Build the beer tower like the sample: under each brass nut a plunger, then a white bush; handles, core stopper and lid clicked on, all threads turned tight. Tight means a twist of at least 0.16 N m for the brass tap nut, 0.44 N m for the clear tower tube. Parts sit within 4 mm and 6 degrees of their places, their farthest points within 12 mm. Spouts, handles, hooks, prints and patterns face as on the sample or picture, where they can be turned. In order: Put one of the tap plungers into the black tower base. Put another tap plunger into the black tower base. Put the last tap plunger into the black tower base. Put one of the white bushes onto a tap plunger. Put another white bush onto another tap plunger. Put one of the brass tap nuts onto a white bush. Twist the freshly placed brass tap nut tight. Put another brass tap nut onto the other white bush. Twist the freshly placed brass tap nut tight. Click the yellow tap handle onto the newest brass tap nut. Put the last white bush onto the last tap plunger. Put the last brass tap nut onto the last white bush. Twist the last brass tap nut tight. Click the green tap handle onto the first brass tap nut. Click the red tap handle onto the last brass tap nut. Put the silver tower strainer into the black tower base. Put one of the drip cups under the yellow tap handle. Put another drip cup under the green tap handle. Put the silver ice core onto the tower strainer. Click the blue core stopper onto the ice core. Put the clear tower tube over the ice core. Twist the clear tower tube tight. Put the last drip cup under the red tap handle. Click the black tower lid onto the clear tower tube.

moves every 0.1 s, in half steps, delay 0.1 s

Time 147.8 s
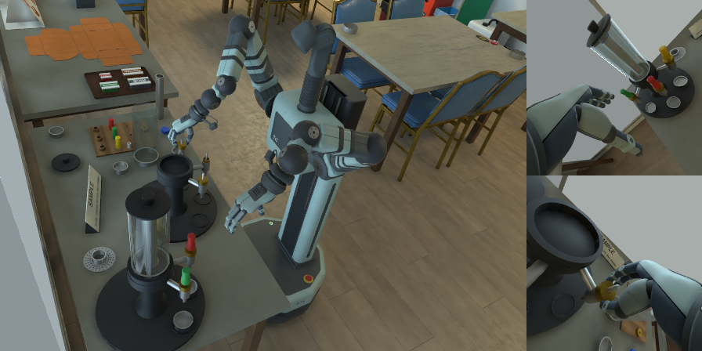C541 R463743555500600500400500492025t511520604i521559605m505557604r492536547e508654606 L521698432500600500585500553080t513510603i518411604m503411605r489410602e599664477

hold
hold
hold
R502504500500494500500t504507499i499496499m500498500
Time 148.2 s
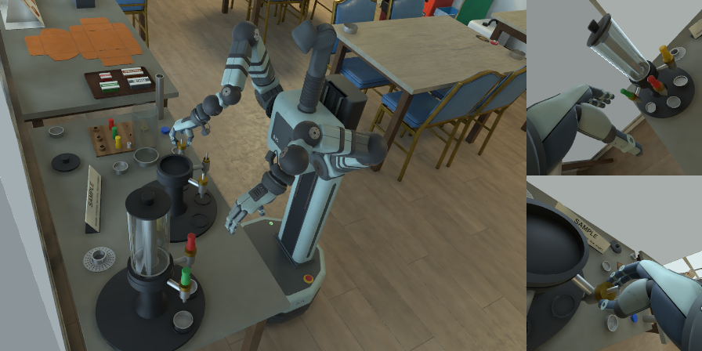C541 R464743555500600500401500512025t511520604i520558605m505557604r492536547e509655602 L522698432500600500585500553080t513510603i518411604m503411605r489410602e599664477

R502504500500488500500t499500500i500500501m500501500
R502504500500484498500t500499500i500501500
R502504500500484498500t500499500m500501500
R502504500500484498500i500501499m500501500
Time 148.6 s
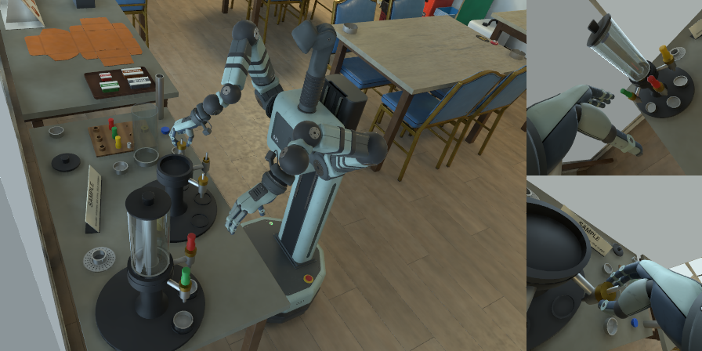C541 R464743555500600500400500504028t511518604i520560606m504558604r492536547e508654604 L522698432500600500585500553080t513510603i518411604m503411605r489410602e599664477

R504504502500484500500t500499500m500502500
R504502502500482500500t500496500i500505500m500505500
R502500502500482500500t501494500i500507500m501507500r500499504
R502500502500484498500t501496500
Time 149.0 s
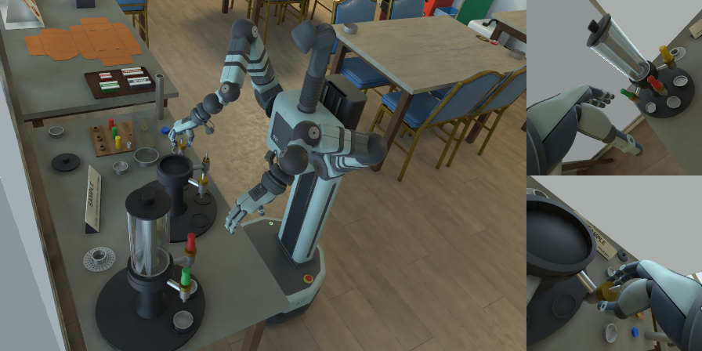C541 R464744555500600500400500492034t511516604i520563605m504562605r492536547e507654608 L522698432500600500585500553080t513510603i518411604m503411605r489410602e599664477

R500500504500486500500i499502500r500499504
Rt501500500m500500501r500499505
hold
Rr500499504
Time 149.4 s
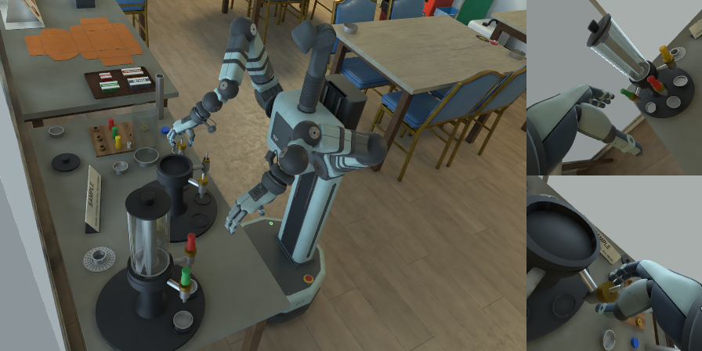C541 R464744555500600500401500485041t512513604i520566605m505567605r492534553e507654610 L522698432500600500585500553080t513510603i518411604m503411605r489410602e599664477

Rt500504500i500497500m500498500
Rt500507500i500494500m500494499
Rt500510500i500491500m500491499
Rt500504500i500495500m500495500
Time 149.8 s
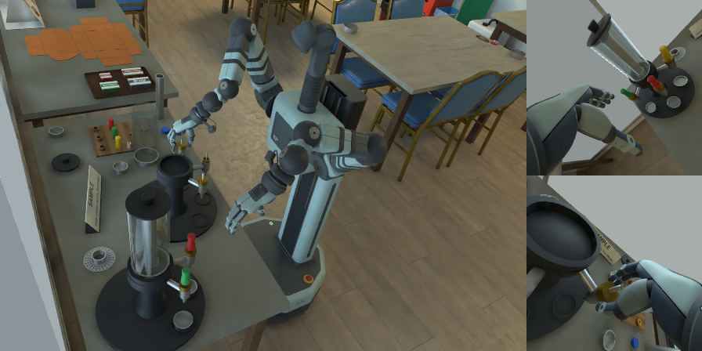C541 R464744555500600500401500485033t512517604i520562605m505563605r492533555e507654610 L522698432500600500585500553080t513510603i518411604m503411605r489410602e599664477

Rt500498500i500501500m500496500
Rt501508498i500496499m500497499r500500499
Rt502520495i499491498m500492497r500500498
Rt503528491i499486497m500488495r500500497
R502498502500508500500t503526491
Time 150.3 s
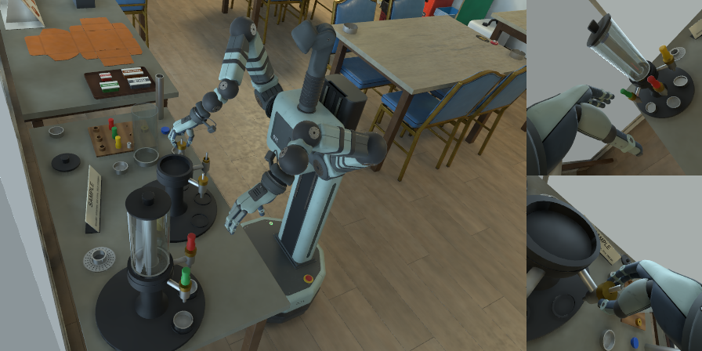C541 R464744555500600500401500485026t512520604i520560605m505559605r492534554e507654610 L522698432500600500585500553080t513510603i518411604m503411605r489410602e599664477

R502498502500522500500t503526491i498485496m500486495r500500498
R502500500500534500500m499486495r500500498
R502500502500538500500t505526491r500500498
R502500502500540500500r500500498
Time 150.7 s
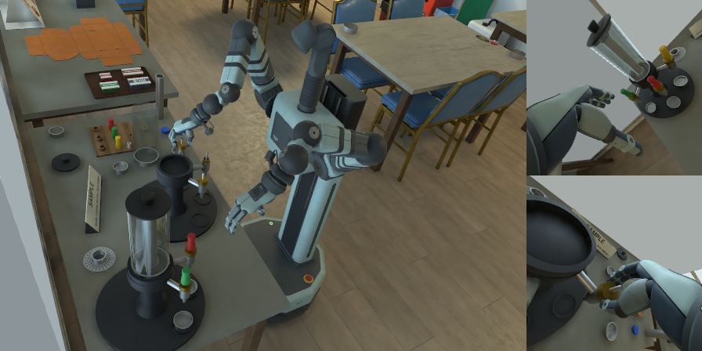C541 R464744554500600500400500505026t508521604i520559605m505560605r492534551e509654603 L522698432500600500585500553080t513510603i518411604m503411605r489410602e599664477

R502500504500540500500t510526490r500500498
R502500504500538500500
R502500502500538500500t512526491r500501498
R502498502500532500500
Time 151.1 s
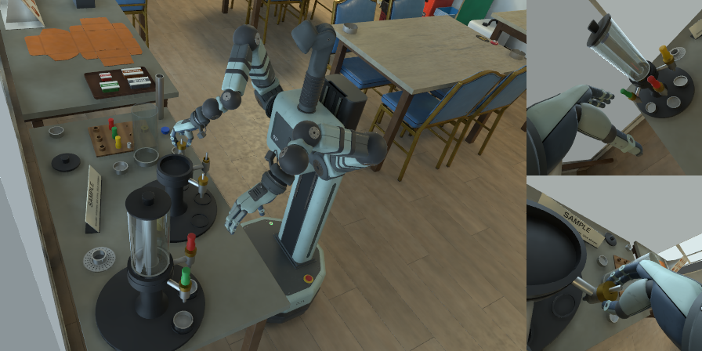C541 R464744555500600500405500532024t506522603i521559605m505558605r492534549e511656595 L522698432500600500585500553080t513510603i518411604m503411605r489410602e599664477

Rt514526491i497485496
hold
Rt515526491r500501499
R500498498498500500500
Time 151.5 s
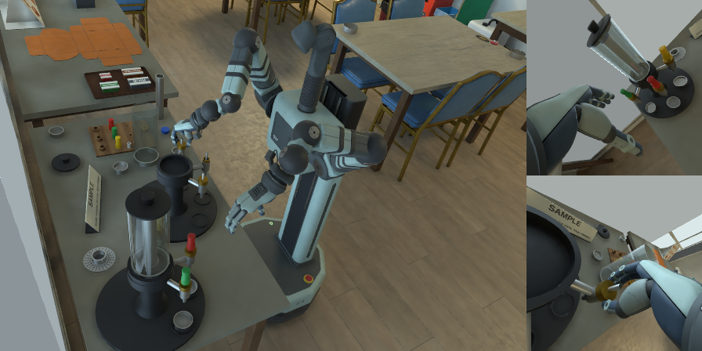C541 R464744556500600501408500539023t507522603i520559605m504556604r492535548e511656593 L522698432500600500585500553080t513510603i518411604m503411605r489410602e599664477

hold
Rt514525490i497483495m500490496r499501499
R499498494500494500500t507513497i498491498m500495498
R499498494500482500500t499500500i500499500m500501500r500499500
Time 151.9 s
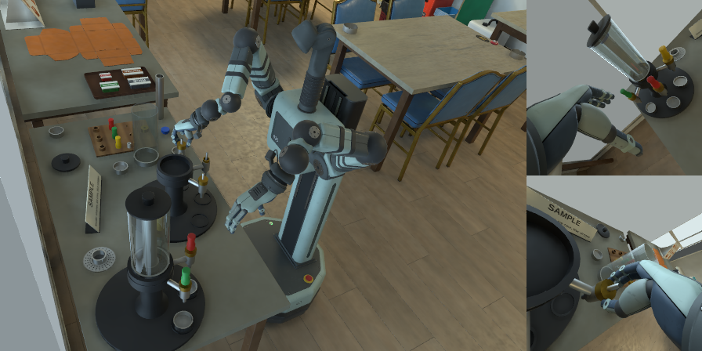C541 R464744556500600501408500538023t508522604i520560605m504555604r491536547e511656594 L522698432500600500585500553080t513510603i518411604m503411605r489410602e599664477

R499498494498472500500t499499500i501500500r501499501
R498498496498470500500i500501500m501501500
R500498498498470500500t501500500i500501500m501500500
R502498500498470502500t501500500i500501500m500501500
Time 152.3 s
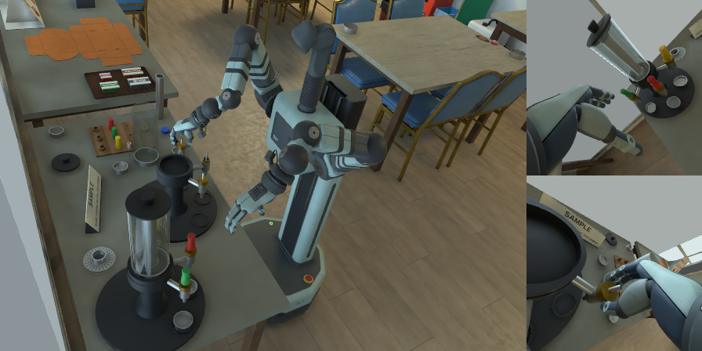C541 R464744555501600500402501520028t506519604i520562606m504559605r492535548e510655599 L522698432500600500585500553080t513510603i518411604m503411605r489410602e599664477

R502498502500468502500t502496500i500504500m500504500
R502498502500468500500t504492500i500506500m500508500r500499504
R500498502500470500500t505492501m501509500
R500500504500472500500t504496500i500502499m501505500r500499505
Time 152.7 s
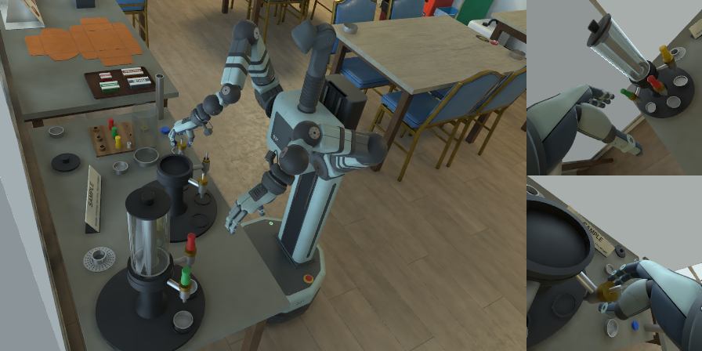C541 R464744555500600500400500498040t510513604i520567606m504566605r492534550e509654605 L522698432500600500585500553080t513510603i518411604m503411605r489410602e599664477

R500500504498478500500t502499500m501500500r499500504
R502498504498488500500i500499500r499500504
R502498502
hold
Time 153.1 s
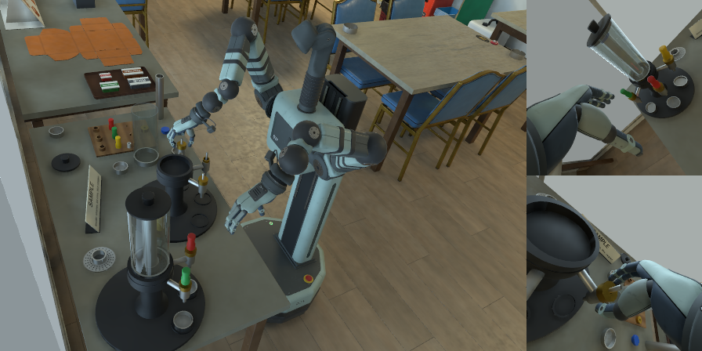C541 R464744555500600500401500487041t512512604i520567605m505566605r491534555e508654609 L522698432500600500585500553080t513510603i518411604m503411605r489410602e599664477

Rt501504500i500497500m500497500
Rt501507500i500493500m500494500
Rt501510500i500490500m500491500
Rt500502500i499498500m500499500
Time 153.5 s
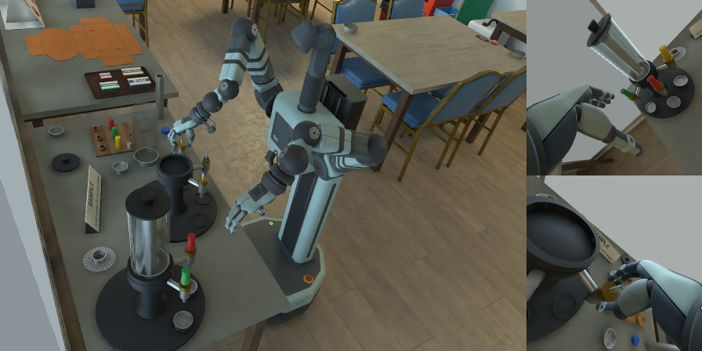C541 R464744555500600500401500487031t513518604i521561606m505561605r491534555e508654609 L522698432500600500585500553080t513510603i518411604m503411605r489410602e599664477

Rt500509499i499495499m500496499r500500499
Rt501519495i498491497m500492497r500500497
Rt502526491i498487496m499487495
Ri499487496
R500498502500508500500t503526491i499484496m500486495r500500498
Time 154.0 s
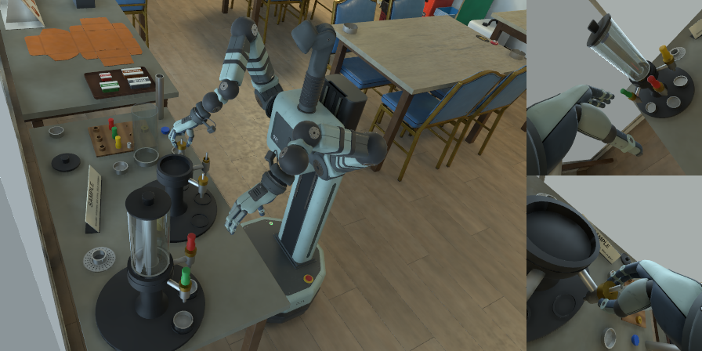C541 R464744555500600500401500487026t512521604i520560605m505560605r491534553e508654609 L522698432500600500585500553080t513510603i518411604m503411605r489410602e599664477

R500498502500524500500r500500498e500504472
R500498502500536500500m500487496r500500498
R502500502500538500500i497486496r500500498
R502500502500538500500t507526490r500501498
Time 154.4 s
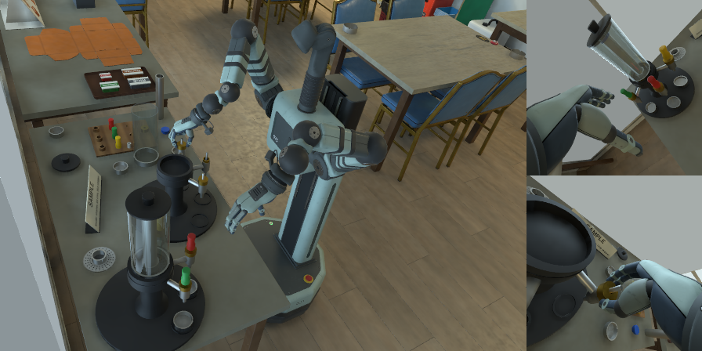C541 R464744555500600500400500505026t509521604i521558605m506560605r491534551e509654602 L522698432500600500585500553080t513510603i518411604m503411605r489410602e599664477

R502500504500540500500
R501500506500540500500t512526491m499485495r500501498
R502498504500538500500
R502498502500530500500
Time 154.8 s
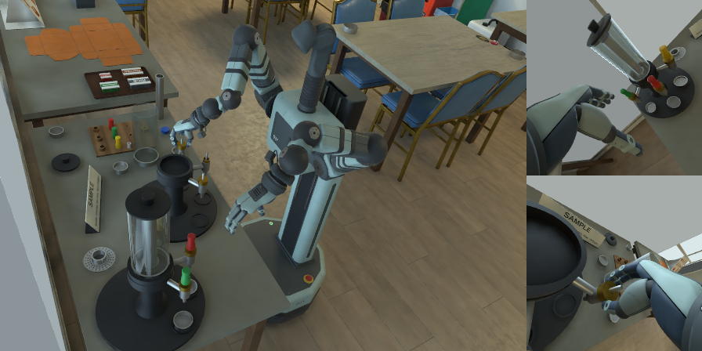C541 R464744555500600500405500532025t506522603i521559605m505559605r491535548e510656595 L522698432500600500585500553080t513510603i518411604m503411605r489410602e599664477

R502500502500518500500t513526490i497485496m499487495r500501499
R502500500500506500500
hold
Rt513526490
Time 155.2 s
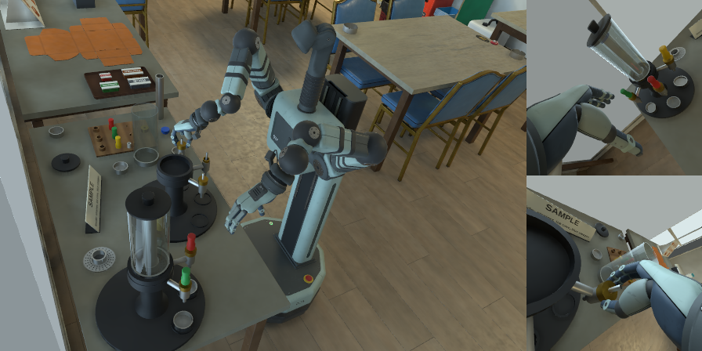C541 R464744555500600500409500542024t508522604i521559605m505558605r491536547e511657592 L522698432500600500585500553080t513510603i518411604m503411605r489410602e599664477

R500498500500494500500t507513497i498492498m500494498
R500498500500482500500t499500500i500499500m500499500
R500498500498472500500t500499500i500501500m500501500
R500500500498468500500
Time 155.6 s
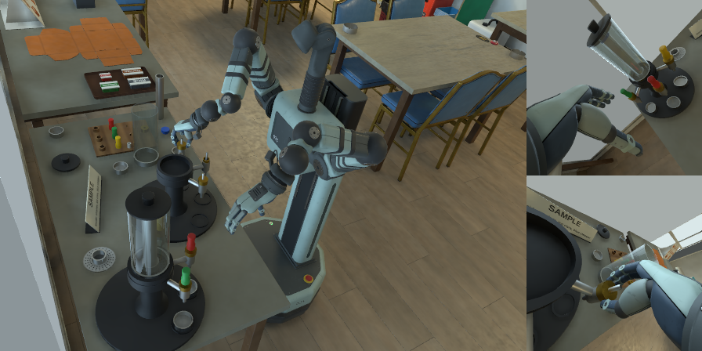C541 R464744555500600501406500535027t508520604i521560605m505559605r491536547e511656595 L522698432500600500585500553080t513510603i518411604m503411605r489410602e599664477

R502500502500468500500t500500499i500501500m500501500
R502498502500468500500m500501500
R500498502500468500500t500496500i500505500m500505500r500500501
R500498504498470500500t503491501i499507500m501508500r500499504
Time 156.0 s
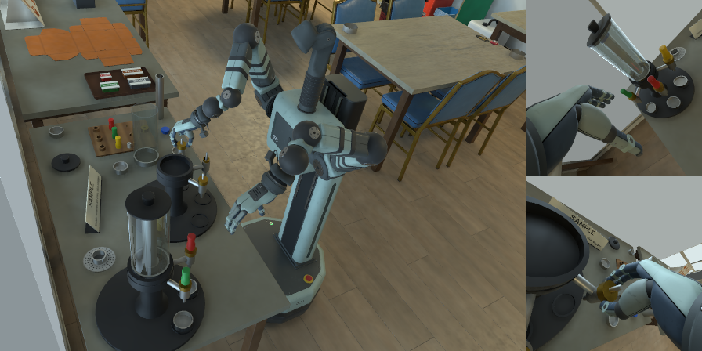C541 R464744555500600500401500512030t508519603i521562605m505562606r491536547e509654602 L522698432500600500585500553080t513510603i518411604m503411605r489410602e599664477

R500498504500470500500t504492501i499505500m501507499r500498505
R502498504500470500500t504496501i499501500m500502500r500498506
R502500502500476500500m500499500
Rt501501500r500500503
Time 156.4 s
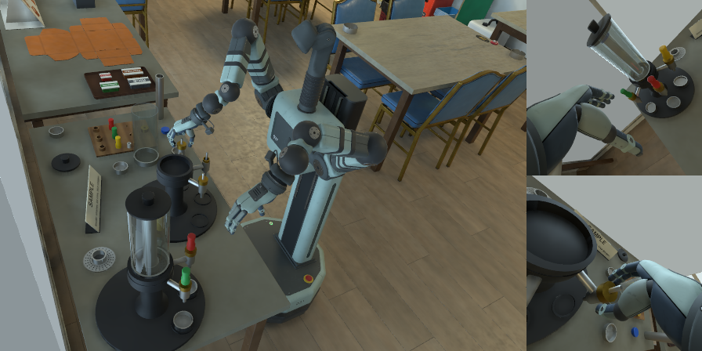C541 R464743555500600500400500491044t512511604i520567606m505568605r491534553e508654608 L522698432500600500585500553080t513510603i518411604m503411605r489410602e599664477

R500500502
hold
Rt500503500i500496500m500497500
Rt500507500i500493500m500493500
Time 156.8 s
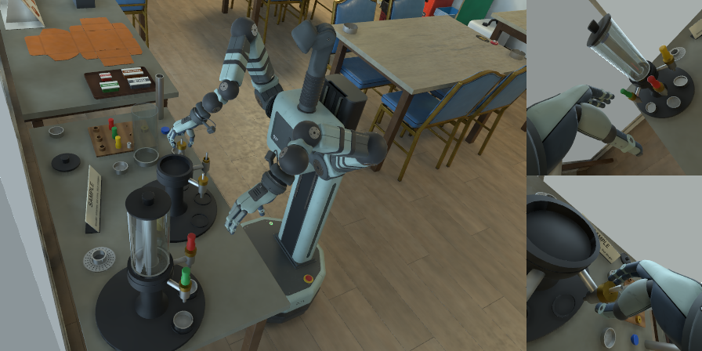C541 R464744555500600500401500488041t512512604i520566606m505567605r491534555e508654608 L522698432500600500585500553080t513510603i518411604m503411605r489410602e599664477

Rt500510500i500490500m500490500
Rt500509500i500494500m500495500
Rt500504500i499499500m500499500
Rt501508498i499494498m500495498
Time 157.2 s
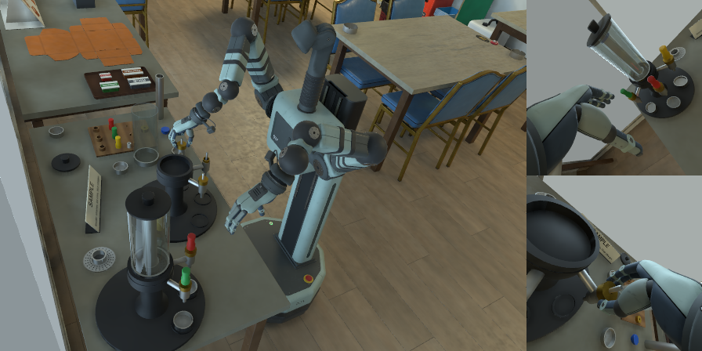C541 R464744555500600500401500488029t512519605i520560606m505560606r491534555e508654608 L522698432500600500585500553080t513510603i518411604m503411605r489410602e599664477

Rt502519494i498488497m499490496r500500498
Rt503527490i498483495m499485494
R502498502498508500500m499487495r500500498
R502498502500522500500t504527490i498483495m500486495r500500498
R502498502500534500500r500500498
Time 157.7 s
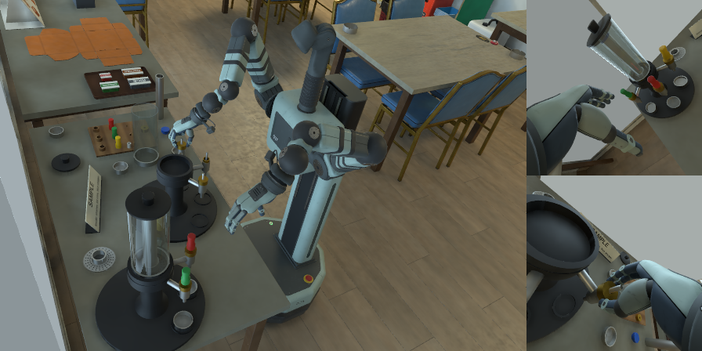C541 R464744555500600500400500494026t511521604i521559605m505559605r491534553e508654606 L522698432500600500585500553080t513510603i518411604m503411605r489410602e599664477

R502498502500538500500r500500498
R502498504500540500500
R502498504500540500500t509527490r500500498
R504500504500540500500
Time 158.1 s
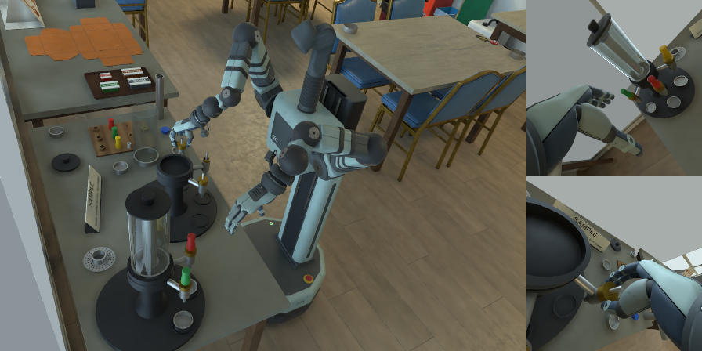C541 R464744555500600500402500522024t506521604i522558605m505559605r491534551e510655598 L522698432500600500585500553080t513510603i518411604m503411605r489410602e600664477

R502500502500540500500t512526490r500501498
R502498502500532500500t514526490r500501498
hold
Rt517526491m499486494r500501498
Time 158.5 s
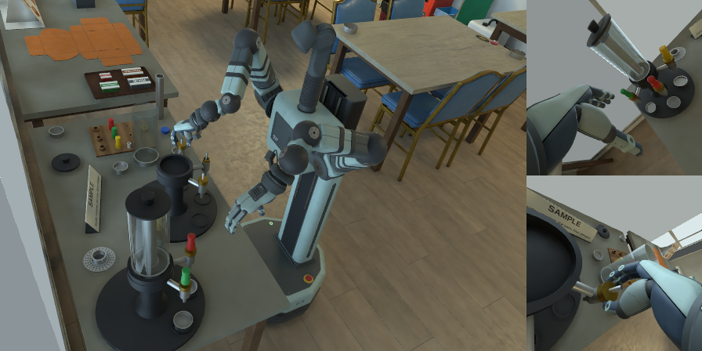C541 R464744555500600500409500541023t504522603i522558605m505558605r491535548e511656592 L522698432500600500585500553080t513510603i518411604m503411605r489410602e600664477

hold
Rt518526491i495484495
Rt509514497i497492498m500493498
Rt498501500i500499500m501500501r500499501
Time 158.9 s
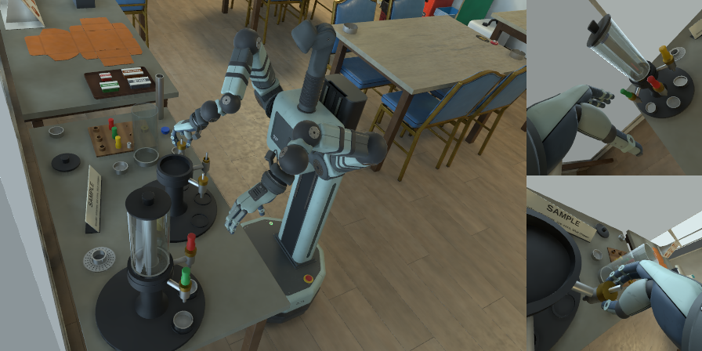C541 R464744555500600500409500541025t509521604i521559606m505558605r491536547e511656592 L522698432500600500585500553080t513510603i518411604m503411605r489410602e599664477

Rt496501499i501500500m501501500
Rt497501499i501500500
Rt498500499i500501499m500500499
Ri500501500m500501500
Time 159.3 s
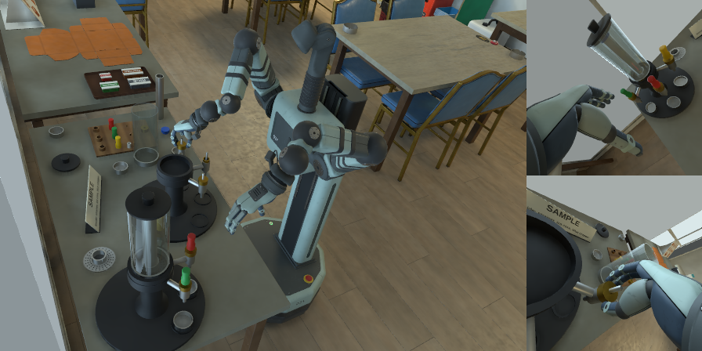C541 R464744555500600500409500542029t505519603i523560605m505561605r491535548e511657592 L522698432500600500585500553080t513510603i518411604m503411605r489410602e600664477

Rt500496500i499505500m500504500
Rt504492501i499508500m500509500r500499503
Rt506493501i498506500r500499505
Rt506495501i498503500m500503500r501499505
Rt504498500m500499500r500500505
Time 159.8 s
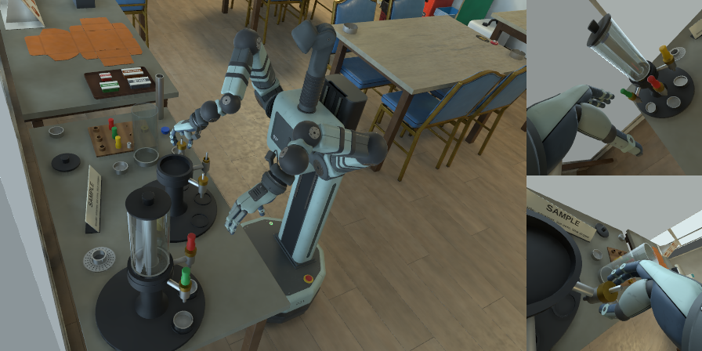C541 R464744554500600500409500542042t509513604i521567605m505569605r491534551e511657592 L522698432500600500585500553080t513510603i518411604m503411605r489410602e599664477

Rt503500500r500500503
Rt502500500r500500502
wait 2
Ri500499500
R502488504t500503500i500496500m500496500
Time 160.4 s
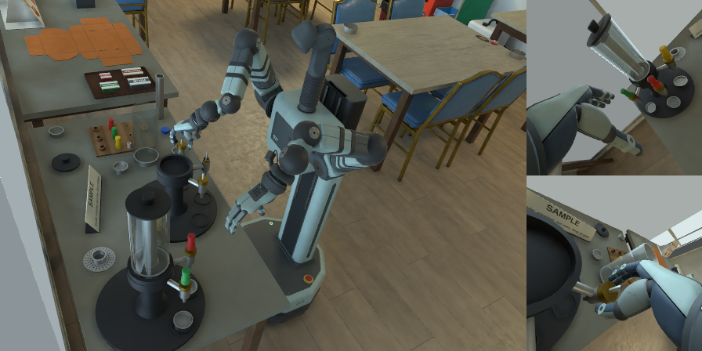C541 R464744555500600500409500542043t512512604i520567606m505567605r492534555e511657592 L522698432500600500585500553080t513510603i518411604m503411605r489410602e599664477

R502468504t500504500i499498500m500498500e505494510
R494444505500496500500t501513498i499494499m500494498r500500499
R479424510500490500500t500502500i500498500m500498500r500500501
R456420520500480500500t500505499i500496499m500496499r500500499
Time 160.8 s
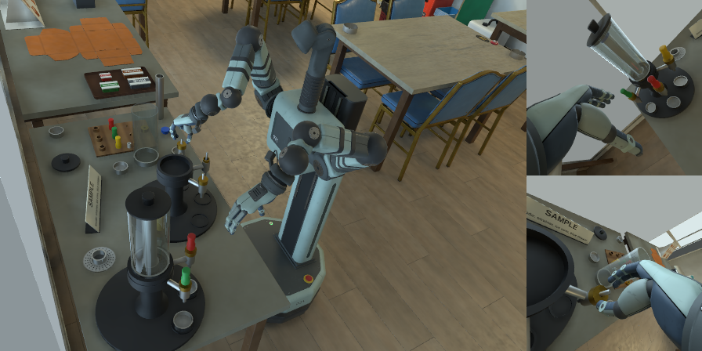C541 R462733555500600500408500539029t513520604i520562605m505562604r492534555e514654597 L522698432500600500585500553080t513510603i518411604m503411605r489410602e599664477

R433426531500472500500t500496501i500501500m500500501r500500501
R416442539500466500500
R406456544500462500500t500497501
R402470548500462502500m500501500
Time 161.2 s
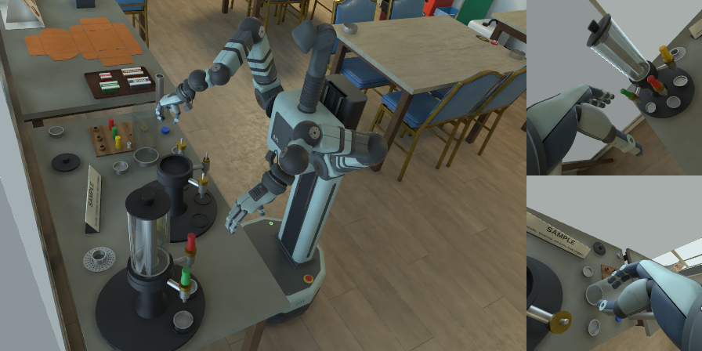C541 R446721562501600500401501517033t513517604i520563605m505562605r492534556e512652609 L522698432500600500585500553080t513510603i518411604m503411605r489410602e599664477

R403480550498462502500
R409492551498462500500
R411500553500460500500
R413508551500462502500
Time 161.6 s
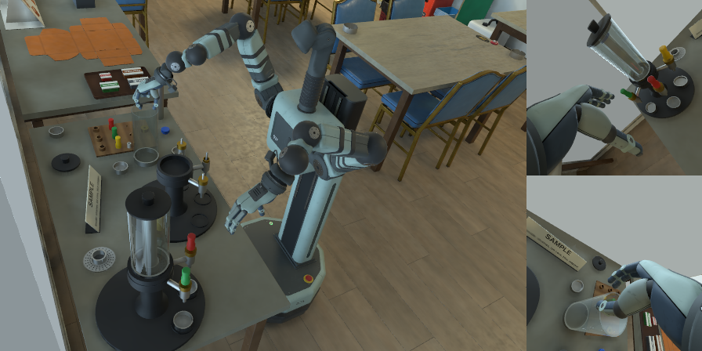C541 R426719573501600500401501489034t513516605i520563605m505563605r492534556e503656621 L522698432500600500585500553080t513510603i518411604m503411605r489410602e599664477

R420516549500462502500
R426524550500462502500
R432532550500462502500
R438538551500462502500
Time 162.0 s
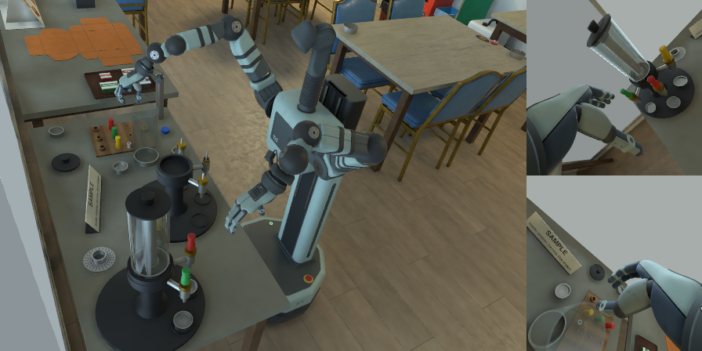C541 R410724583500600500407500462034t513516605i520563605m505563605r492534556e493663629 L522698432500600500585500553080t513510603i518411604m503411605r489410602e600664477

R444546549500460500500
R450556546500462500500
R456566544500462500500
R464576541498462502500
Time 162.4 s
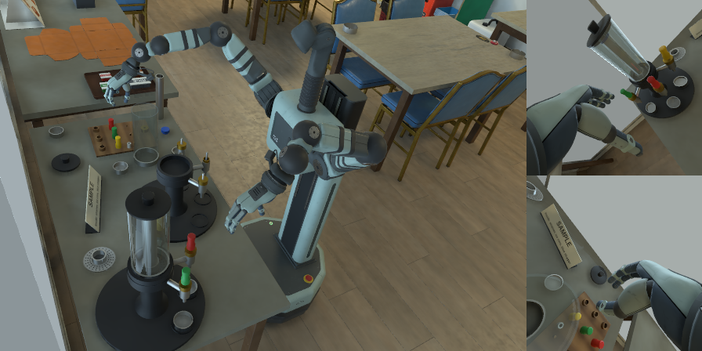C541 R399736593500600501422501438034t513516605i520563605m505563605r492534556e484674633 L522698432500600500585500553080t513510603i518411604m503411605r489410602e600664477

R473586540498464502500
R481598535500466500500
R488602527500468500500
R494606520500472500500
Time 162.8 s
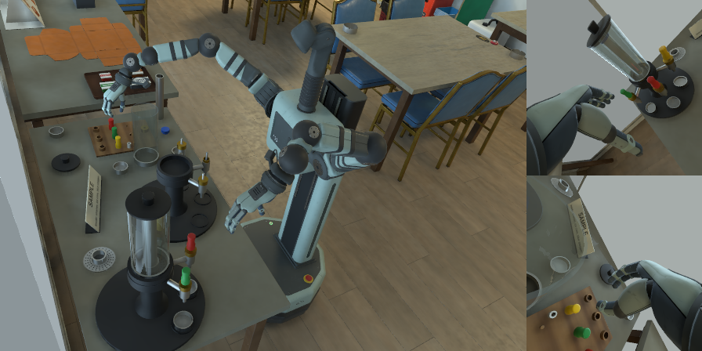C541 R394755600500600500440500420034t513516605i520563605m505563605r492534556e475689636 L521698432500600500585500553080t513510603i518411604m503411605r489410602e600664477

R499608516500480500500
R501594508498488502500
R502572504
R502542500
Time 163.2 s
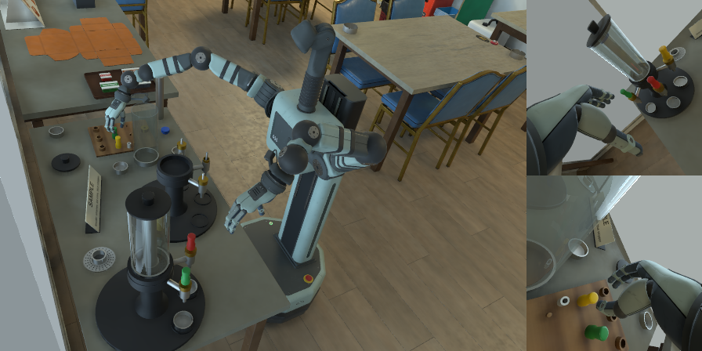C541 R393775602500600500449500414034t513516605i520563605m505563605r492534556e471702636 L521698432500600500585500553080t513510603i518411604m503411605r489410602e600664477

R504518500500500500500
hold
hold
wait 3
R502498496
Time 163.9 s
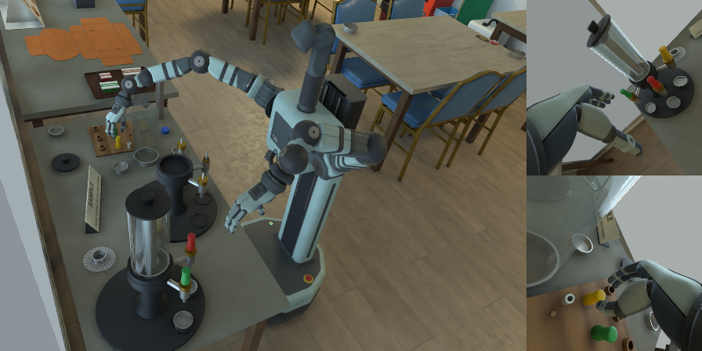C541 R393778602500600500449500414034t513516605i520563605m505563605r492534556e470704636 L521698432500600500585500553080t513510603i518411604m503411605r489410602e600664477

hold
hold
hold
R504512502
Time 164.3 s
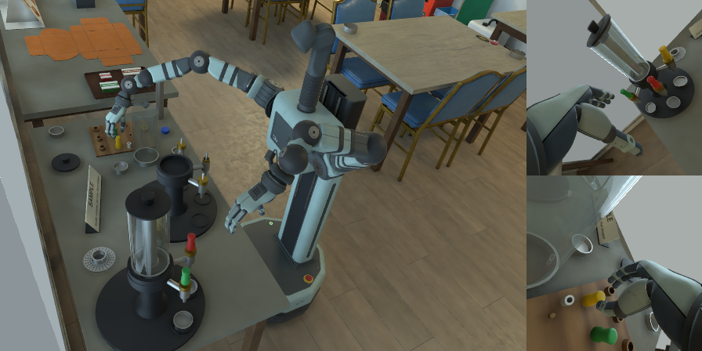C541 R393778602500600500449500414034t513516605i520563605m505563605r492534556e470704636 L521698432500600500585500553080t513510603i518411604m503411605r489410602e600664477

R504526504
R502536504
R502538502
R502536500
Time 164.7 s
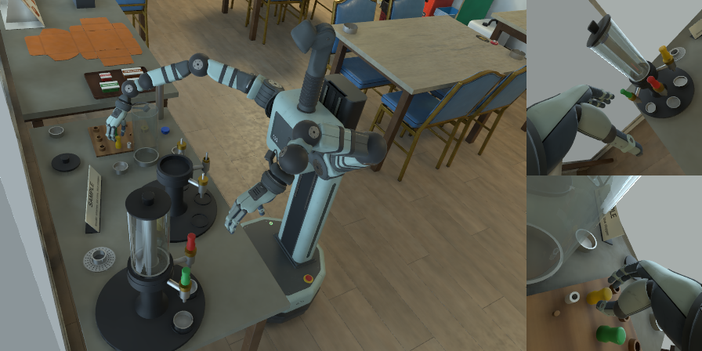C541 R394785602500600500449500414034t513516605i520563605m505563605r492534556e469708635 L521698432500600500585500553080t513510603i518411604m503411605r489410602e600664477

R502530500
R504518500
hold
hold
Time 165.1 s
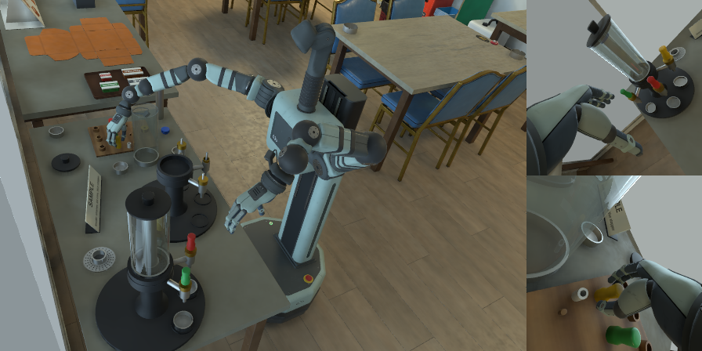C541 R394789602500600500449500414034t513516605i520563605m505563605r492534556e469712635 L521698432500600500585500553080t513510603i518411604m503411605r489410602e600664477

Rt500502500i500499500m500499500
R502498500t500506500i500496500m500495500
R502500500
Rt500505500i500496500m500495500
Rt500505500i500496500m500495500
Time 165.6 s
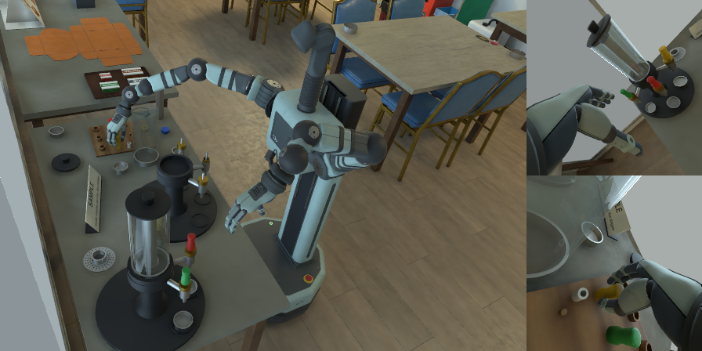C541 R394789602500600500449500414024t513522605i520559605m505558605r492534556e469712635 L521698432500600500585500553080t513510603i518411604m503411605r489410602e600664477

Rt500504500i500496500m500495500
Rt500504500i500496500m500495500
Rt500505500i500496500m500495500
Rt499500500i500496500m500499500
